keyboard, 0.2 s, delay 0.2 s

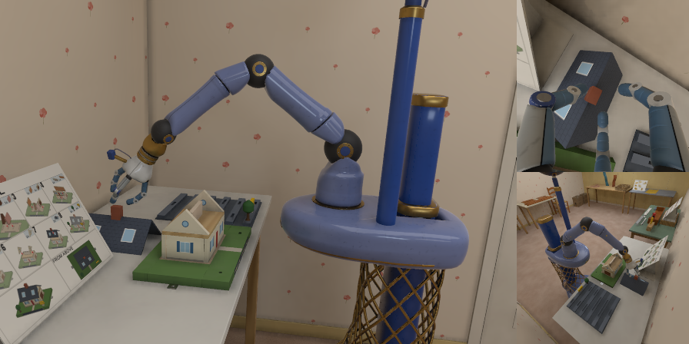R -406 395 1223, -57 82 8, 15 0 99, 53, tips 0 -34 146, 30 17 147, -30 17 147. Base. Camera 522, 1 24 97, 100 -5 0

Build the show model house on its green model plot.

> f13 w1 x15 thumb 0 4 0 index -4 -2 0 middle 3 -1 0
